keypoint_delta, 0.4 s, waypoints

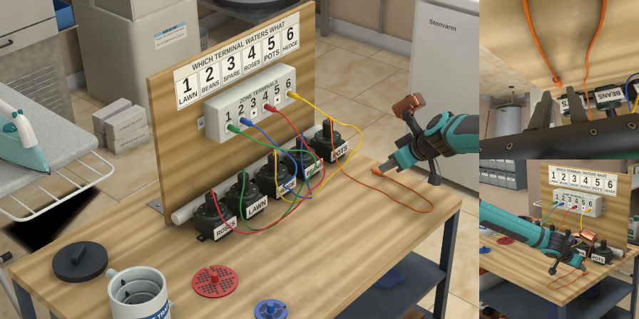R 324 1098 1595, -48 71 52, -73 0 -68, 25. Camera 1144, -3 55 83, 100 5 0

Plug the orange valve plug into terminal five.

R485530520497500497498500496
